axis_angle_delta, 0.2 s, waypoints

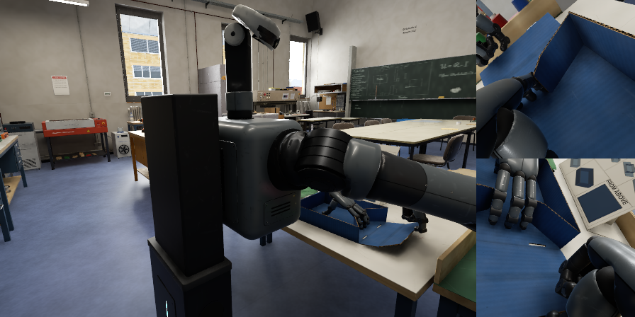R 637 -195 848, -1 1 -100, 58 82 0, 2, tips 16 22 108, 24 36 73, 6 44 75, -13 40 67. L 581 29 800, 1 -1 -100, -6 100 -1, 96, tips 17 37 106, 32 -130 106, 6 -131 108, -21 -131 104. Base. Camera -327 -502 1292, 58 79 -22, 80 -59 -2

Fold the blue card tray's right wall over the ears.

right position: 0.1 0.5 0.7; rotation: -0.47 0.75 -0.46 0.1; gripper: 0.1; thumb: 0.2 0.1 -0.1; index: 0.0 0.0 0.0; middle: 0.0 0.0 -0.1; ring: 0.0 0.0 -0.1
left position: -0.1 0.1 -0.8; rotation: 0.85 0.53 0.04 1.2; thumb: -0.1 -0.3 0.3; index: 0.0 0.0 0.0; middle: 0.0 0.7 0.5; ring: 0.0 0.0 0.0
base: 0.0 0.0 0.0
